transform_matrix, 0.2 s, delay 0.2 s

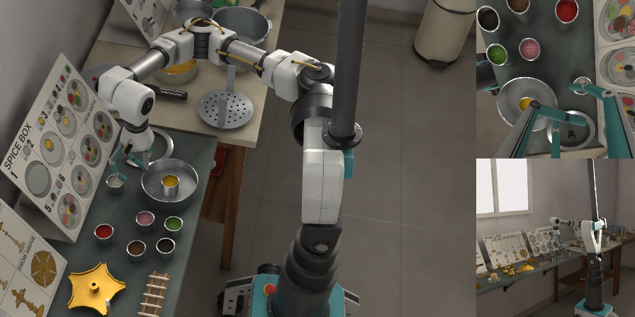R 499 -85 73, 0 -1 -100, 73 -68 1, 74, tips 0 53 155, 33 19 200, -33 19 199. Camera 246 1029 1479, 0 -66 -76, -99 -9 8
matrix: 0.684 0.729 -0.001 0.499 0.729 -0.684 -0.010 -0.085 -0.008 0.006 -1.000 0.073; gripper: 0.074; thumb: 0.000 0.053 0.155; index: 0.033 0.019 0.200; middle: -0.033 0.019 0.199

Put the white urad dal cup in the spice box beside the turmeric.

matrix: 0.465 0.869 0.169 0.548 0.885 -0.457 -0.085 -0.082 0.003 0.190 -0.982 0.064; thumb: 0.000 0.054 0.154; middle: -0.033 0.020 0.199
